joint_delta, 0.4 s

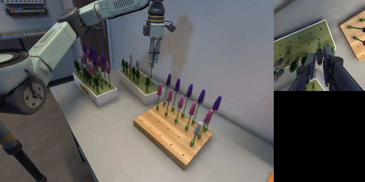R joints -47 110 72 90 69 106 -20, 727 -15 232, 0 0 -100, -48 -88 0, 14. Torso joints 613. Base. Camera 297 -447 461, 51 64 -56, 79 -61 2

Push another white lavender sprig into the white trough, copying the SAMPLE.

R494502507505499492503497
